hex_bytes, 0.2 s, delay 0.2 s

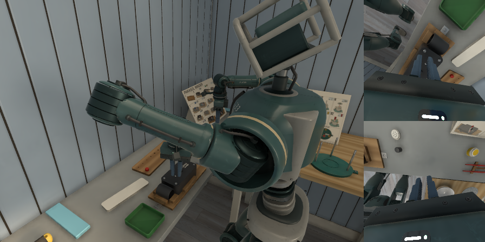R 192 466 1000, 0 100 0, 22 0 98, 15. L -17 528 649, 0 100 0, -98 0 20, 14. Base. Camera 1494, 0 43 90, 100 -1 0

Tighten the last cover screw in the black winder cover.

800800800800800800DD87767C17FB7FE805298D74800800800
